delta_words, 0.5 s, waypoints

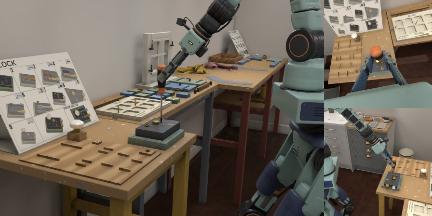R 19 211 1290, -59 78 21, 32 -2 95, 32. Base. Camera 429, 1 25 97, 100 -4 0

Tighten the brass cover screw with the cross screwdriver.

R left 1 near 2 cw 6 close 11 B500500500
